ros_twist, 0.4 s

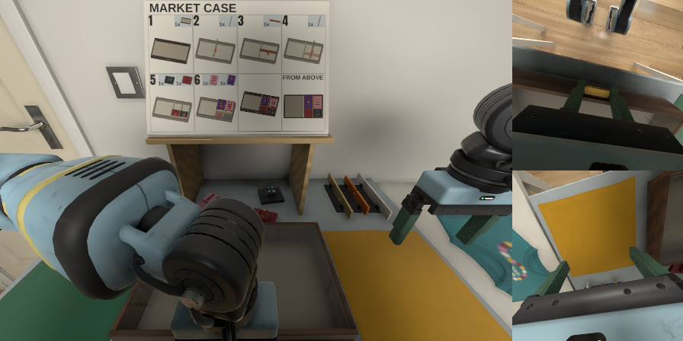R 452 -304 149, 1 1 -100, 0 100 1, 110. L 330 33 61, -6 0 -100, -1 100 0, 44. Base. Head 0 32. Camera 237 0 418, 85 0 -53, 0 -100 0

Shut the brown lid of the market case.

right_twist: {linear: {x: 0.000, y: 0.000, z: 0.000}, angular: {x: 0.00, y: 0.00, z: 0.00}}
right_gripper: {position: 0.110}
left_twist: {linear: {x: 0.000, y: -0.002, z: 0.001}, angular: {x: 0.02, y: 0.01, z: 0.00}}
left_gripper: {position: 0.062}
cmd_vel: {linear: {x: 0.000, y: 0.000}, angular: {z: 0.000}}
head: {pan: 0.00, tilt: 0.00}
